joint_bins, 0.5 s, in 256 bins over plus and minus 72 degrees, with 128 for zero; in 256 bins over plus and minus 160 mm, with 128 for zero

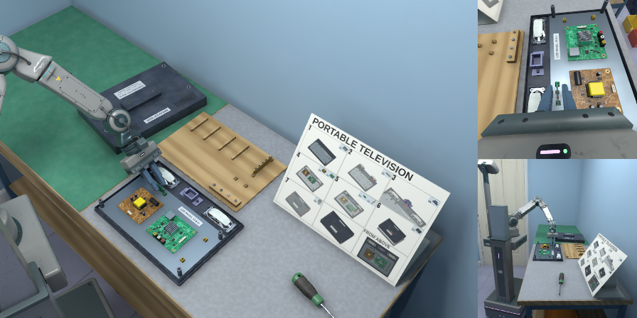R joints 35 54 -56 118 5 23 83, 12 -474 51, -62 -18 -77, -28 96 0, 18. Torso joints 541. Base. Camera -960 -157 1286, 56 -35 -75, -53 -85 -1

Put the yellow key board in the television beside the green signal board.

126 124 124 128 126 131 126 41 128 128 128 128
